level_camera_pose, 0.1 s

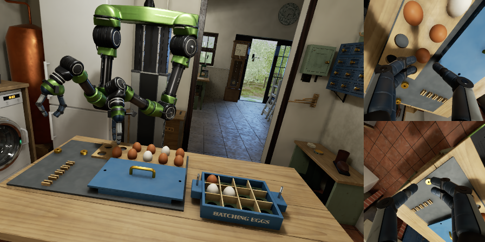R -555 322 868, -9 99 -11, 64 14 76, 25, tips 0 -22 145, 12 20 146, -12 20 146. L -246 396 834, 3 100 -6, 41 -7 -91, 33, tips 0 26 146, 12 -24 147, -12 -24 147. Base. Camera 501, 4 32 95, 99 -12 0
R361580467491599489564514576025t500500500i500500500m500500500 L439599459503600494541493409033t500500500i500500500m500500500 B500500500

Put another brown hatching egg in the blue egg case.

L438600459503600494541493409033i500499500
